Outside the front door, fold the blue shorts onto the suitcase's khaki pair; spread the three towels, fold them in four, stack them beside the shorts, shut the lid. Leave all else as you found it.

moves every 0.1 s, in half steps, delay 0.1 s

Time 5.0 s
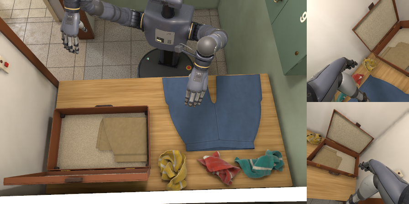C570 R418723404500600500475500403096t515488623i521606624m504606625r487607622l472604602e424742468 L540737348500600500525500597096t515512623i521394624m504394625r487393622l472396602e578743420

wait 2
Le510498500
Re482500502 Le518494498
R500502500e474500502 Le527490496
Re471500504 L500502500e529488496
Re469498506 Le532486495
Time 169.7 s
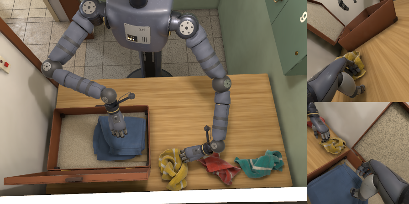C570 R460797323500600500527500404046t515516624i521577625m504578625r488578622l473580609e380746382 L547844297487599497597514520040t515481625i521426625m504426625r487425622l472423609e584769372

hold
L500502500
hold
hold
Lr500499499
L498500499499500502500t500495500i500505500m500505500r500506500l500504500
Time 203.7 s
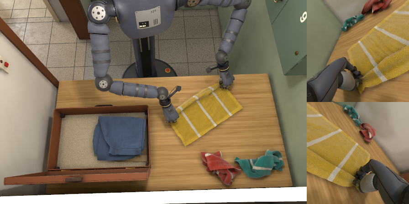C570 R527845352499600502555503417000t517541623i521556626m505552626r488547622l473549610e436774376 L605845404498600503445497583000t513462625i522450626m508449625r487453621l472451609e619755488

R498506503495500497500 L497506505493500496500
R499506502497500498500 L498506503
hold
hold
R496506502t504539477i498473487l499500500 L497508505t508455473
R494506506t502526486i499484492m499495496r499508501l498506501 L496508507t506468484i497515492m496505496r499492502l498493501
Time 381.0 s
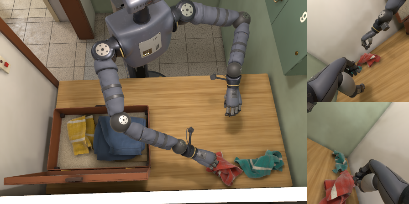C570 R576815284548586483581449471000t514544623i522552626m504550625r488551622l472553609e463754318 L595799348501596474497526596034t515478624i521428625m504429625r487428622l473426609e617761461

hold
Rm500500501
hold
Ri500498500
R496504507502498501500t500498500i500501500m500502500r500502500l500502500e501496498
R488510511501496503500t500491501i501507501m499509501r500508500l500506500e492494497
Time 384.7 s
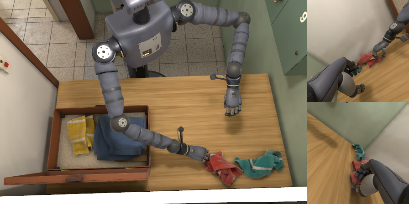C570 R568843297537593493591462484022t515528624i521565626m504566626r488566622l473568609e461769322 L595799348501596474497526596034t515478624i521428625m504429625r487428622l473426609e617761461

R507504497500500522500
R505506496500498522500
R506510499499498519500
R506510499499498516500
R504510501500498514500
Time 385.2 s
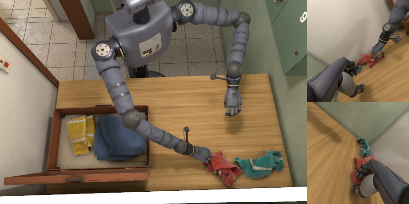C570 R569845296519598493597480484027t515526624i521568626m504568626r488569622l473570609e475756323 L595799348501596474497526596034t515478624i521428625m504429625r487428622l473426609e617761461

R504510501500500510500t500499500
R503508499501500506500m500500499
hold
Ri500501499
R499508502m499501500
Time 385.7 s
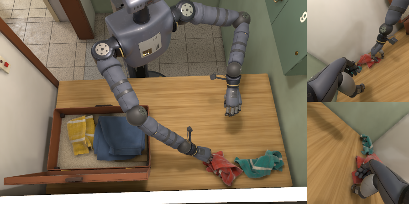C570 R569845296511599493598488485028t515525624i521568626m504568625r488569622l473570609e481754325 L595799348501596474497526596034t515478624i521428625m504429625r487428622l473426609e617761461

Rr500500499
Ri500501500m499501501
Rm500501501
hold
Ri500501501
Rr500500501
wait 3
Ri499500500
Rt500500501m501501501
hold
Ri500499500r500499499
Ri501499500
hold
Rr500501500
Rt499500500m499500500
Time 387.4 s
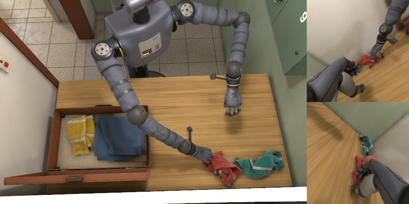C570 R569845296511599493598488485028t515525625i521568626m505569626r488568621l473570609e481753325 L595799348501596474497526596034t515478624i521428625m504429625r487428622l473426609e617761461

R499508502498500496500
R497506501494502491500t499500499
R494504501490502486500m500500499
R496502499490504483500
R494502501491504482500
R496502502489504481500e468524490
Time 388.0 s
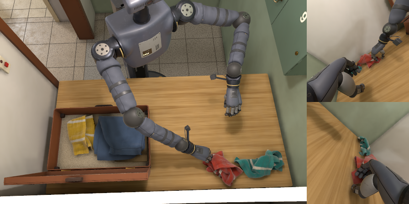C570 R569845296519597487596479484027t515526624i521568626m504568625r488569621l473571609e477754323 L595799348501596474497526596034t515478624i521428625m504429625r487428622l473426609e617761461

R496502502490504483500
R496502502491504484500
R497502501492502487500
R497502501493502488500t500498501
hold
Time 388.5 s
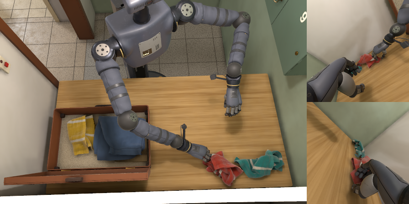C570 R569844296532592478592464483027t514526624i521568626m504568625r488569621l473571609e471758321 L595799348501596474497526596034t515478624i521428625m504429625r487428622l473426609e617761461

hold
Rt501497501
hold
hold
Re490512500
Re483524500
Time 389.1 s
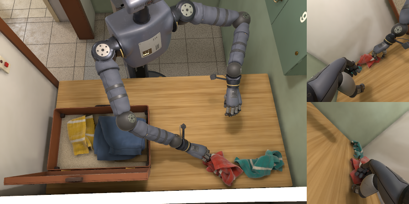C570 R569844296535591476591461483027t514526624i521568626m504568625r488569621l473571609e469760321 L595799348501596474497526596034t515478624i521428625m504429625r487428622l473426609e617761461

Re477534502
Rt501497501e476536503
Rt501496500e478536504
Re479534505
Re483532508
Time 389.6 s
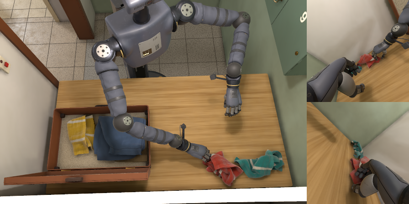C570 R569844296534591476591461483027t515526625i521568626m504568625r488569621l473571609e464766321 L595799348501596474497526596034t515478624i521428625m504429625r487428622l473426609e617761461

Re486528507
Rt502496501e484530509
Re484532509
Re486530510
Rt502496501e488528511
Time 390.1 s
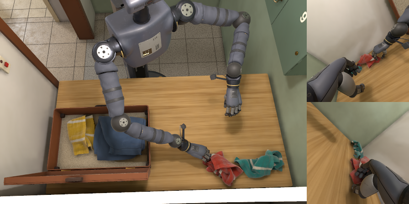C570 R569844296535591476591461483027t515526624i521568626m504568625r488569621l473571609e461773323 L595799348501596474497526596034t515478624i521428625m504429625r487428622l473426609e617761461

Re491528510
Re489530512
Rt503496501e488532514
Re490532515
Re490534518
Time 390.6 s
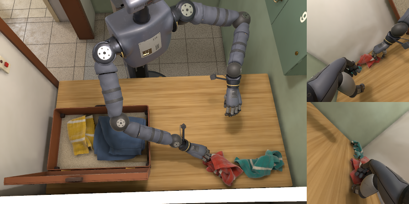C570 R569844296535591476590461483028t514525624i521568626m504568625r488569621l473571609e458779325 L595799348501596474497526596034t515478624i521428625m504429625r487428622l473426609e617761461

Re492534519
R498506499501502503500
R500506500503504507500
R500504500507506512500
R502504501510508517500
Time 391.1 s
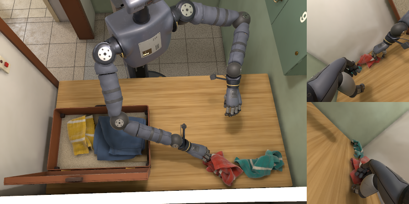C570 R569844296533592476591463482027t515526624i521568626m504568625r488569621l473571609e458784328 L595799348501596474497526596034t515478624i521428625m504429625r487428622l473426609e617761461

R503502499511508519500t502495501
R503502499511508519500
R503502499510508517500t501496500
R503500499510508517500
R503500499512508518500t500498500
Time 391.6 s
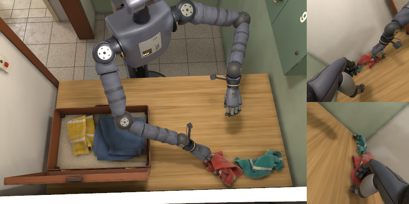C570 R569845296516597484594480472030t516523625i521568626m504569625r488569621l473571609e464777326 L595799348501596474497526596034t515478624i521428625m504429625r487428622l473426609e617761461

R506500499512508518500t499501500
R504502498512508518500t499503500
R504504498512508515500t499504500m500500501
R503504499511508512500
R500504500508506510500i500501500r500500501
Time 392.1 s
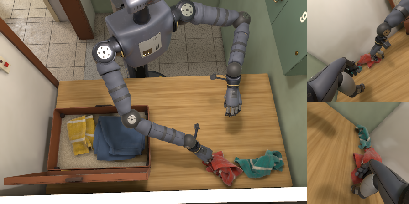C570 R569845296499600495593499464029t516524625i521568626m504569625r488569621l473571609e474773328 L595799348501596474497526596034t515478624i521428625m504429625r487428622l473426609e617761461

R500504500504502508500
Rm500499500
Rr500499500
hold
R497506501
R493506503500502500500
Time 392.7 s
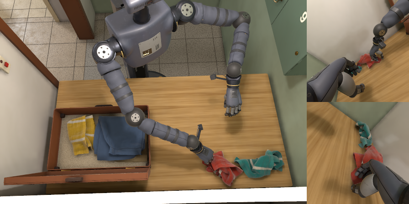C570 R570845296494600498592505462028t516525625i521568625m504568625r488569622l473571609e477772329 L595799348501596474497526596034t515478624i521428625m504429625r487428622l473426609e617761461

R487506508i500502500
R481506514502504501500
R476506518502506501500
R472506520500506500500m501499500
R471506521500506500500i500499500r499500499
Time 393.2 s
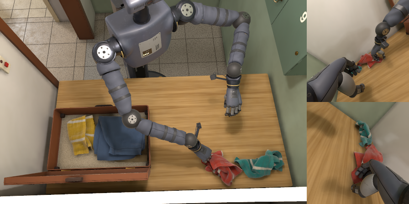C570 R567845299494600499591505459029t516525625i521570625m504568625r488569622l473571609e473773327 L595799348501596474497526596034t515478624i521428625m504429625r487428622l473426609e617761461

R473504523502506501500i500498500
R474504521502506501500r500501500
R474506521502506501500i500497500
R471506521500506500500m499500500
R471504521500506500500
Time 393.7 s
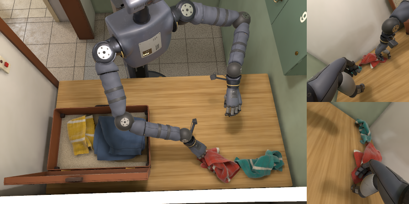C570 R560845304494600499589505454028t516525625i521570626m505568625r487569622l473571609e464774324 L595799348501596474497526596034t515478624i521428625m504429625r487428622l473426609e617761461

R471504521i500498499m499501500r500499500
R474506521501504503500i500498499
R474506521501506503500
R473504523502506501500
R473504523500506500500
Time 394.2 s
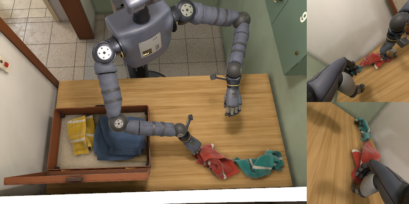C570 R553845309494600499586505450028t516525625i521568625m504568625r487569622l473571609e457775323 L595799348501596474497526596034t515478624i521428625m504429625r487428622l473426609e617761461

R476504518500506500500
R481504514e485498497
hold
R495504504i500499501m501500500
hold
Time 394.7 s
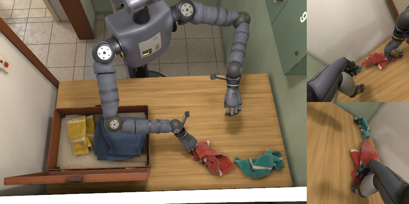C570 R548845313494600499584504446028t516525625i521568625m504569625r487569622l473571609e452776323 L595799348501596474497526596034t515478624i521428625m504429625r487428622l473426609e617761461

hold
hold
hold
R496504509
R495504518502502501500i500498499m499499500
R493506529
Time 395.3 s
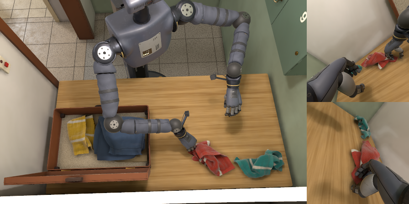C570 R548845314494600499584505446028t516525625i521568626m505569625r487569622l473571609e452776323 L595799348501596474497526596034t515478624i521428625m504429625r487428622l473426609e617761461

R491506535500502500500i500499499
R490504539
R490504539500502500500
R491504538
R490504539502502501500m500501500
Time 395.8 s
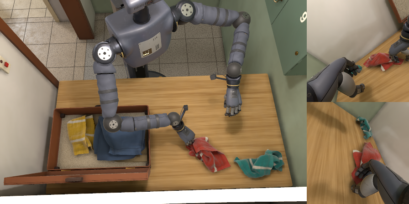C570 R546845323494600499583504444027t516525625i521568625m504568625r487568622l473571609e450779324 L595799348501596474497526596034t515478624i521428625m504429625r487428622l473426609e617761461

R490504539502502501500
R490504539
R490504539500502500500i501500501e499506502
R490504539m501501501
R490504539502502501500
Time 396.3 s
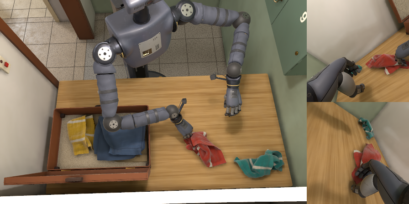C570 R544845333494600499582504442028t516525625i521569625m504568625r487568622l473571609e449781325 L595799348501596474497526596034t515478624i521428625m504429625r487428622l473426609e617761461

R490506539
R490506539502502501500
R490506539
R492506533i500498499m500499499
R493506524502500501500
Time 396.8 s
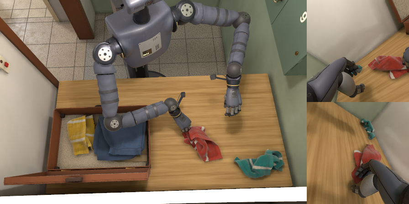C570 R542845342494600500580505441029t516525625i521569626m505569626r487568622l473571609e450784327 L595799348501596474497526596034t515478624i521428625m504429625r487428622l473426609e617761461

R496506517
hold
R498506503500500500500m499500500
hold
R498504503m499501501
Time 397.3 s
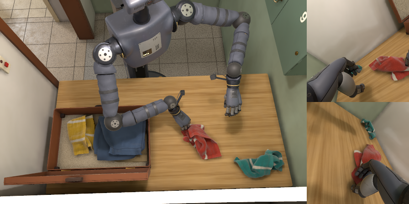C570 R541845344494600500580504440027t516525625i521568625m504568625r487568622l473571609e450785327 L595799348501596474497526596034t515478624i521428625m504429625r487428622l473426609e617761461

L499502497
L497508486503500499500
L496518471504498501500
L494530452506496502500
Ri500499500 L490538440509494501500
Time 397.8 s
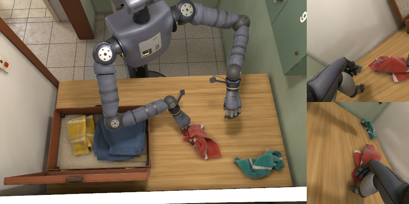C570 R541845344494600499580504440028t516525625i521568625m504568625r487568622l473571609e450785327 L595802343501597476496524597034t515478624i521428625m504429625r487428622l473426609e616763457

Rm501501500 L489540434510494500500
Ri500500501 L490540433507494500500
L491540434507494500500
L490542436507494500500
R499506502 L490540436507492500500
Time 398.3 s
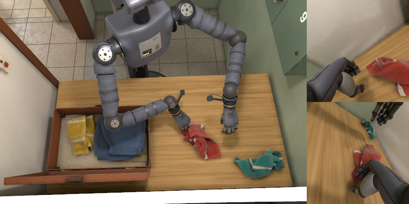C570 R541845344494600499580504440028t516525625i521568626m504569625r487568622l473571609e450785327 L592813326501599484491516598034t515478624i521428625m504429625r487428622l473426609e612770437

L491540434507492500500
L492540437507494500500
L490542443507494500500
L492542451507494500500
Ri500501500m499500501 L494544462507496500500e466502453
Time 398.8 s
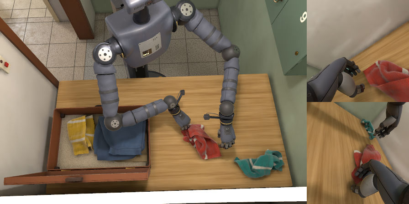C570 R541845344494600499580504440028t516525625i521568626m504568625r487568622l473571609e450785328 L590824310501600492485508598034t515478624i521428625m504429625r487428622l473426609e602774418

L496544471506496499500
Rm499500500 L497544476504496501500
Ri500501500 L497542479506496502500
L500538483
Rm500501500 L498532489503498499500
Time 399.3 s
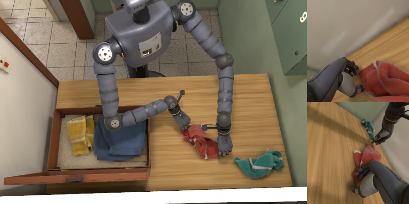C570 R541845344494600499580504440028t516525625i521568625m503568625r487568622l473571609e450785328 L589836303500600498481502598034t515478624i521428625m504429625r487428622l473426609e593776408

L499530494
L499524497
Ri501501500 L500522500
Rm501501500 L500520500
L500520500
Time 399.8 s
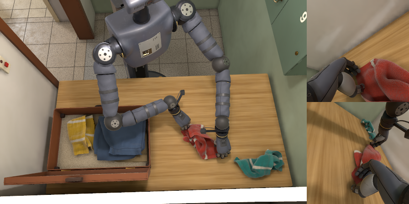C570 R541845344494600500580504440028t516525625i521568625m504568625r487568622l473571609e450785328 L588843302500600499480501598034t515478624i521428625m504429625r487428622l473426609e588778405

L501516498
Rm500501501 L501512498
hold
Ri500501501 Lt500499500
L502506501
Lm500499500
Ri500501500 Lt500496500i500504500m500504500r500505500l500505500
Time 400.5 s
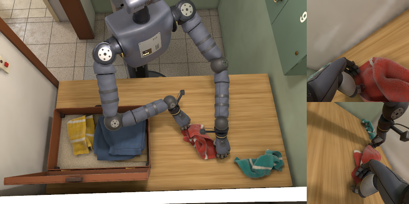C570 R541845344494600499580504440028t516525625i521568626m504569626r487568622l473571609e450785328 L588845302501600498481502598034t515478624i521429625m504429625r487428622l473426609e587779404

Lt500495500r500506500
Rm499500500 Li500505500m500505500r500506500l500505500
Lt500496500i500505500m500505500r500506500l500505500
Lt500496500i500505500m500505500r500506500l500505500
Lt500496500i500505500m500505500r500506500l500505500
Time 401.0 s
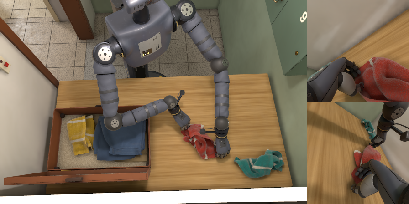C570 R541845344494600499580504440028t516525625i521568625m504569625r487568622l473571609e450785328 L588845302501600498481502598024t515474624i521434625m504435625r487436622l472433609e587779404

Lt500495500i500505500m500505500r500506500l500505500
Rm501500500 Lt500495500i500505500m500505500r500506500l500504500
Lt500495500i500506500m500505500r500506499l500505500
Lt500495500i500506500m500505500r500506499l500505500
Lt500494500i500506500m500505500r500506500l500505500
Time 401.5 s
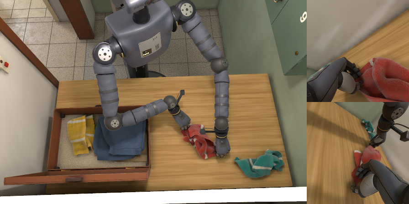C570 R541845344494600499580504440028t516525625i521568625m504568625r487568622l473571609e450785328 L588845302501600498481502598011t515468625i521441626m504443625r487446622l472441609e587779404

Lt500494500i500506500m500505500r500505500l500505500
Lt500494499i500507499m500505500r500505500l500505500
Lt500493500i500507499m500505500l500505500
Lt500495499i500507498m500506499l500505500
Lt501489497m501503499
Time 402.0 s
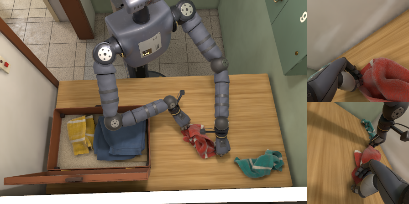C570 R541845344494600499580504440028t516525625i521568625m504568625r487568622l473571609e450785328 L588845301501600498481502598003t515465626i521448626m504448626r487453622l472449609e587779404

L501508503t503470487i498517493m501509495
Rm499500500 Lt506456476i497525488m502513493
Lt507451471i496527486m501515492
hold
hold
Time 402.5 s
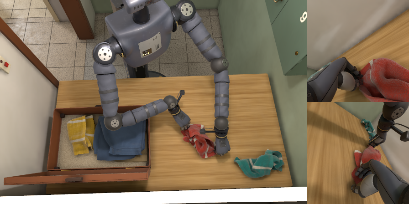C570 R541845344494600499580504440028t516525625i521568625m504568625r487568622l473571609e450785328 L588845302501600498481502598000t514464625i522449626m503449626r487453622l472451609e587779404

Li496527485m501515492
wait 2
Rm501500500 L502504501
Ri500500501 L502500501
L502494501
L502488501
L506482502
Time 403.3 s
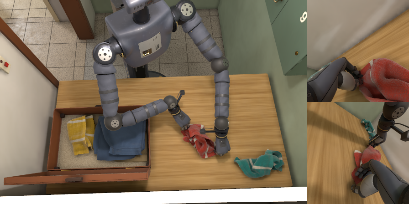C570 R541845344494600500580504440028t516525625i521568626m504568625r487568622l473571609e450785328 L588845302501600499480501598000t515463625i522449626m504449626r487453622l472451609e588779404

L509478504
L512476508
Ri500502500 L513476509
Rm499500500 L516476508
L516478508
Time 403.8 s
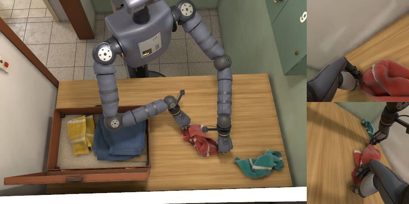C570 R541845344494600500580504440028t516525625i521568626m504568625r487568622l473571609e450785328 L591839303501600499480502598000t515463625i522449626m504449626r487453622l472451609e591777407

Ri501502500 L513482509
Rm500501500 L510486507
hold
hold
L500500500
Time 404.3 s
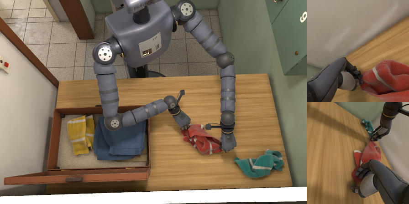C570 R541845344494600500580504440028t516525625i521568625m504568625r487568622l473571609e450785328 L594834305501600499480501598000t515463625i522449626m504449626r487453622l472451609e594776409

Rm500501501
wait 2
L505500503e507492500
L512496508500496500500
L520492516502494501500
L526492522502492501500
